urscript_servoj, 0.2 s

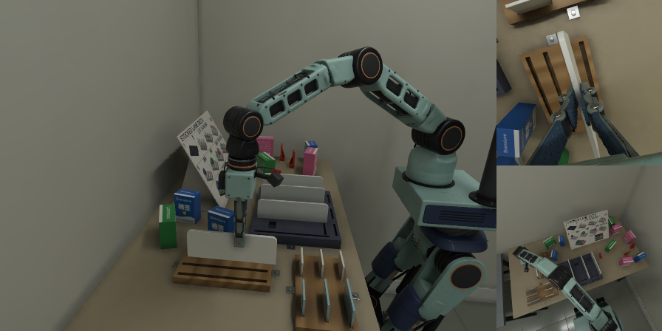R joints -23 53 18 62 -15 67 40, 572 346 106, 1 1 -100, 0 100 1, 7. Torso joints 391. Base. Camera 477 1084 570, 10 -93 -35, -99 -11 2
servoj([-0.4087, 0.9242, 0.3113, 1.0769, -0.2644, 1.1639, 0.7057])
rq_move(242)
set_torso([0.391])
set_base([0.000, 0.000, 0.0000])

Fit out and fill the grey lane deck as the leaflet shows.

servoj([-0.3328, 0.7538, 0.3222, 1.3566, -0.2426, 1.0639, 0.6927])
rq_move(255)
